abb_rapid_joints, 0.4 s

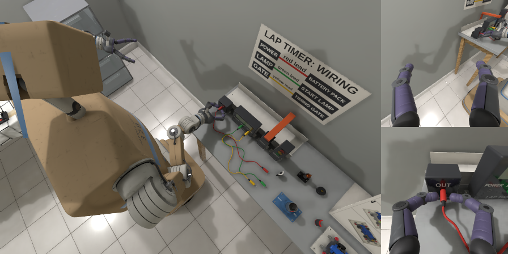R joints 12 -6 -57 75 57 -27 97, 490 -71 38, 91 -5 -41, -5 -100 0, 20, tips 0 -19 130, 0 17 130. L joints -33 45 56 109 -70 21 132, 326 444 197, 72 -56 -41, -60 -80 2, 126, tips 0 75 146, 0 -74 147. Torso joints 536. Base. Camera 126 -363 917, 18 34 -92, 76 -64 -9
T_ROB_R: MoveAbsJ [12.1,-6.3,-57.4,75.0,57.1,-27.4,97.2], vmax, fine, tool0;
T_ROB_R: g_MoveTo 19.6;
T_ROB_R: Set_thumb [0.0,-19.1,130.3];
T_ROB_R: Set_index [0.0,17.1,130.3];
T_ROB_L: MoveAbsJ [-33.1,45.1,55.6,109.0,-70.1,20.8,132.2], vmax, fine, tool0;
T_ROB_L: g_MoveTo 126.1;
T_ROB_L: Set_thumb [0.0,74.6,146.0];
T_ROB_L: Set_index [0.0,-74.1,146.5];
Set_torso [536.0];
Set_base [0.0,0.0,0.0];

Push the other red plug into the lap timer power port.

T_ROB_R: MoveAbsJ [10.6,-3.6,-58.2,85.4,60.9,-31.0,90.2], vmax, fine, tool0;
T_ROB_R: g_MoveTo 23.9;
T_ROB_R: Set_thumb [0.0,-20.7,130.3];
T_ROB_R: Set_index [0.0,20.3,130.4];
T_ROB_L: MoveAbsJ [-33.1,45.1,55.6,109.1,-70.1,20.8,132.2], vmax, fine, tool0;
Set_base [0.0,0.2,0.0];
